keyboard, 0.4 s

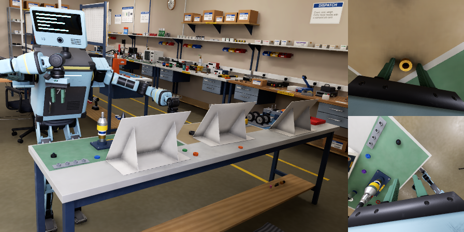R -581 349 1472, 1 100 0, -100 1 0, 36. L 27 605 1904, -1 100 -1, -22 -1 -98, 57. Base. Camera 1438, 2 25 97, 100 -9 0

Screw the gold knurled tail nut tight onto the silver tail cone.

R> x1 L> f4
